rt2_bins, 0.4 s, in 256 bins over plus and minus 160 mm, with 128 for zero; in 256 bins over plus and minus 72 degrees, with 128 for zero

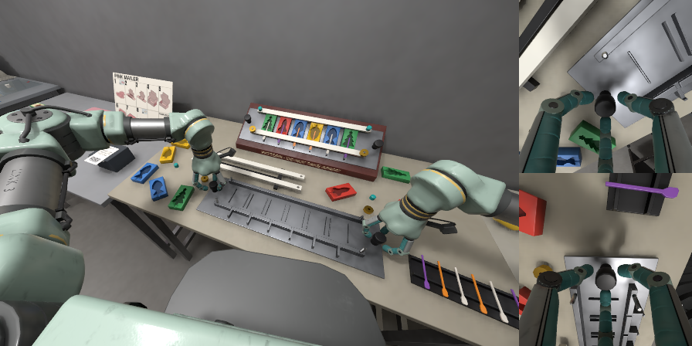R 366 -298 48, 0 0 -100, -76 64 0, 41, tips 0 -29 147, 25 15 146, -25 14 147. L 476 247 48, 0 0 -100, -37 -93 0, 41, tips 0 29 146, 25 -14 146, -24 -14 146. Base. Camera 104 13 539, 68 11 -73, 16 -99 0

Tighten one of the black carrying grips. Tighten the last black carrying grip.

0 128 128 128 128 128 217 181 128 128 128 128 128 128 128 128 128 128 128 128 128 127 218 182 128 128 128 128 128 128 128 128 128 128 128 128
